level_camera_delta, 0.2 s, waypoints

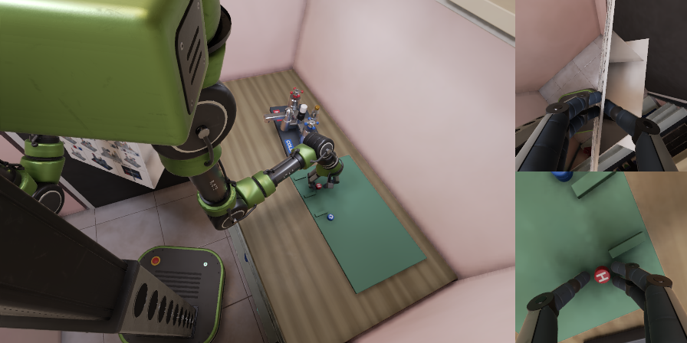R 305 796 491, 0 100 0, -100 0 4, 30, tips 0 -24 146, 12 23 147, -12 23 147. L -517 599 605, -29 96 -2, 37 13 92, 0, tips 0 7 144, 12 -6 146, -12 -7 146. Base. Camera 1671, 7 82 56, 100 -8 0

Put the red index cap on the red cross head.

R500501500500500500491t500504500i500495500m500495500 L500499500t500475485i500523487m500523487 B500500500
